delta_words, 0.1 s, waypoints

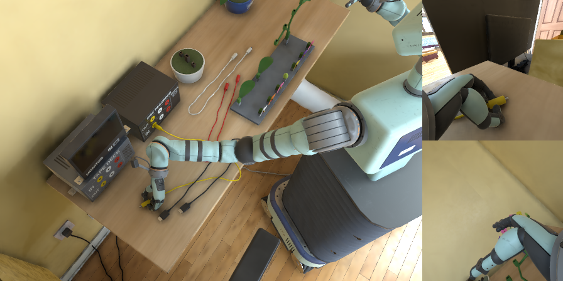R 438 857 991, -92 -12 -37, -35 -19 92, 81, tips 13 -10 103, 18 89 104, 3 90 105. L -217 1183 352, -54 77 -35, -55 0 84, 6, tips 14 -22 90, 16 -44 91, 5 -36 62. Base. Camera 1182, 0 89 45, 100 0 0

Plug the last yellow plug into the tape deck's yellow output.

R away 1 tipaway 0 L left 1 up 1 tipaway 0 close 6t501495499i501505498m500500497 B500500500
